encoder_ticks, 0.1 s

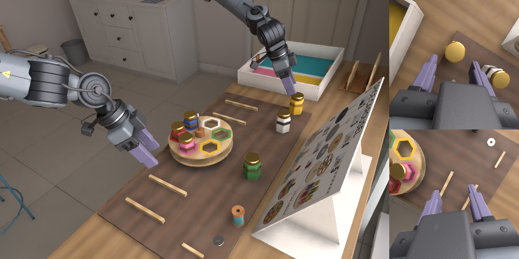R joints -36 71 -26 133 -13 -38 48, 224 -253 952, 33 26 -91, 61 -79 0, 50. L joints -18 34 -17 108 -13 -62 64, 372 310 878, 38 13 -92, 33 -94 0, 60. Torso joints 611. Base. Camera 631 -571 1402, -50 61 -62, 82 57 -10
1636,2853,1754,3558,1898,1617,2590,50,1839,2430,1857,3276,1903,1346,2774,60,611,0,0,2048

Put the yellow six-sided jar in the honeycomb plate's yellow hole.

1636,2853,1755,3558,1898,1617,2590,50,1862,2421,1855,3241,1898,1359,2767,56,611,0,0,2048
